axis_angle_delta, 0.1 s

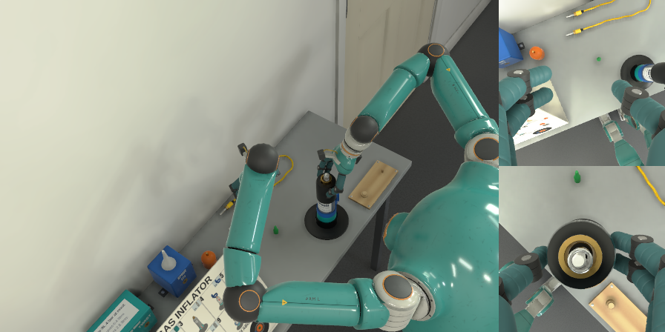R 424 -56 207, 29 31 -90, 74 -68 1, 54, tips 0 -37 145, 12 33 147, -12 34 147. L 499 162 393, 35 -17 -92, -43 -90 0, 56, tips 0 37 146, 12 -36 146, -12 -36 147. Base. Camera -132 773 1637, 44 -42 -80, -78 -61 -11

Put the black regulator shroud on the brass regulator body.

right position: 0.0 -0.1 0.1; rotation: 0.01 0.02 -1.00 0.5; gripper: 5.8; thumb: 0.0 -0.3 0.0; index: 0.0 0.2 0.0; middle: 0.0 0.2 0.0
left position: 0.0 0.0 0.0; gripper: 5.6; thumb: 0.0 0.0 0.0; index: 0.0 -0.1 0.0; middle: 0.0 -0.1 0.0
